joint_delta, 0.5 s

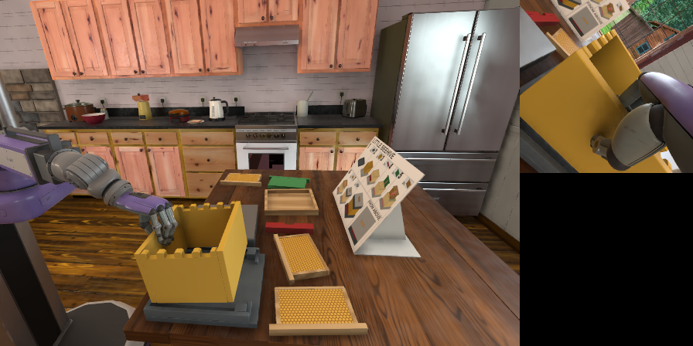R joints 37 91 45 23 -40 -46, 625 -369 130, 24 -27 -93, 96 -8 27, 8, tips 15 33 122, 21 56 121, 4 55 123, -12 55 119, -27 58 108. Torso joints 696. Base. Camera 805 -903 494, 8 93 -37, 99 -10 -3

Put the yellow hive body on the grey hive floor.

R501488497509511485492t501521492i499489496m500495497r500499499l501499500 B500500500
